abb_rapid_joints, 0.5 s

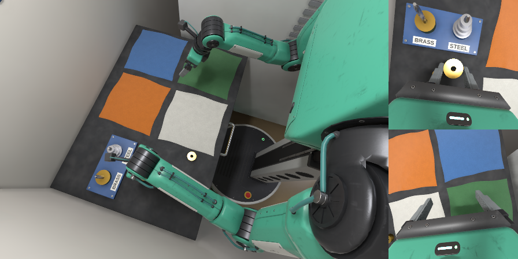R joints -2 10 -21 122 0 -92 23, 476 -165 949, 43 1 -90, 1 -100 -1, 110. L joints -2 13 -6 111 9 -85 12, 508 280 894, 38 0 -92, 3 -100 1, 47. Torso joints 827. Base. Camera 276 290 1606, 10 -28 -96, -94 -35 0
T_ROB_R: MoveAbsJ [-1.9,10.3,-21.0,121.9,-0.4,-92.3,23.1], vmax, fine, tool0;
T_ROB_R: g_MoveTo 110.0;
T_ROB_L: MoveAbsJ [-2.4,13.3,-5.8,111.4,9.3,-85.1,11.9], vmax, fine, tool0;
T_ROB_L: g_MoveTo 47.5;
Set_torso [827.4];
Set_base [0.0,0.0,0.0];

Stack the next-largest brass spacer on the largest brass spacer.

T_ROB_R: MoveAbsJ [-1.9,10.3,-21.1,122.0,-0.4,-92.4,23.1], vmax, fine, tool0;
T_ROB_L: MoveAbsJ [9.7,13.0,0.1,102.4,6.9,-90.2,18.1], vmax, fine, tool0;
T_ROB_L: g_MoveTo 37.5;
